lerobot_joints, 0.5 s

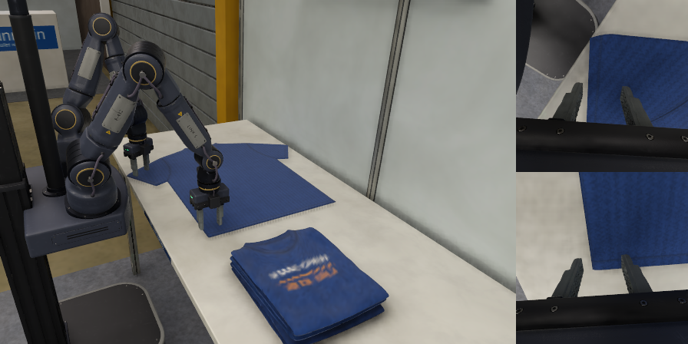R joints 6 27 -16 119 -24 30 90, 368 -323 38, 0 0 -100, 100 0 0, 51. L joints -21 30 -6 141 -49 22 6, 270 141 37, 0 1 -100, 85 53 0, 50. Torso joints 503. Base. Camera -23 -1305 733, 44 78 -44, 88 -48 3
{"right_j1.pos": 6.3, "right_j2.pos": 26.7, "right_j3.pos": -16.3, "right_j4.pos": 119.2, "right_j5.pos": -23.9, "right_j6.pos": 29.9, "right_j7.pos": 89.8, "right_grip.pos": 46, "left_j1.pos": -21.2, "left_j2.pos": 29.9, "left_j3.pos": -5.9, "left_j4.pos": 141.1, "left_j5.pos": -49.4, "left_j6.pos": 22.1, "left_j7.pos": 6.0, "left_grip.pos": 45, "t1.pos": 503.0, "forward.pos": 0.0, "left.pos": 0.0, "turn_left.pos": 0.0}

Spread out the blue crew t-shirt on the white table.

{"right_j1.pos": 7.0, "right_j2.pos": 29.6, "right_j3.pos": -16.8, "right_j4.pos": 119.2, "right_j5.pos": -24.1, "right_j6.pos": 26.9, "right_j7.pos": 90.0, "right_grip.pos": 46, "left_j1.pos": -24.1, "left_j2.pos": 34.4, "left_j3.pos": -10.6, "left_j4.pos": 141.4, "left_j5.pos": -54.2, "left_j6.pos": 17.0, "left_j7.pos": 10.6, "left_grip.pos": 45, "t1.pos": 503.0, "forward.pos": 0.0, "left.pos": 0.0, "turn_left.pos": 0.0}
